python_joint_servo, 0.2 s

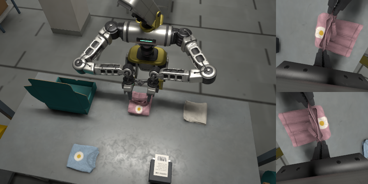R joints 71 34 -87 128 55 -89 4, 363 -63 114, 32 9 -94, 95 -4 31, 4. L joints 90 31 -105 128 60 -76 13, 362 58 115, 32 -10 -94, -95 -2 -32, 3. Torso joints 427. Base. Camera 1004 83 1207, -53 -8 -84, -15 99 0
right.servo_j([1.244, 0.588, -1.516, 2.234, 0.951, -1.557, 0.071])
right.gripper.move(0.004)
left.servo_j([1.565, 0.548, -1.833, 2.235, 1.056, -1.318, 0.221])
left.gripper.move(0.003)
torso.move(0.427)
base.move(0.000, 0.000, 0.000)

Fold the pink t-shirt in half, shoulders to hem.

right.servo_j([1.203, 0.583, -1.568, 2.302, 0.832, -1.578, 0.153])
right.gripper.move(0.005)
left.servo_j([1.527, 0.527, -1.872, 2.295, 0.940, -1.359, 0.327])
left.gripper.move(0.000)
